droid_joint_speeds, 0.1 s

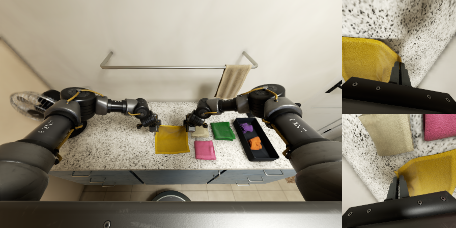R joints 79 17 -117 88 -42 -26 66, 581 -109 363, 36 14 -92, -93 4 -36, 5. L joints 77 17 -112 88 -47 -31 68, 580 96 370, 40 -12 -91, 92 7 39, 3. Torso joints 935. Base. Head 0 50. Camera 127 0 1040, 64 0 -77, 0 -100 0

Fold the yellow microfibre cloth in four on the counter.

[-0.02, -0.03, 0.00, -0.07, 0.02, 0.02, -0.03, 0.97, -0.02, -0.01, -0.01, -0.04, 0.03, 0.00, -0.03, 0.98, 0.001, 0.000, 0.000, 0.00, 0.00, 0.00]
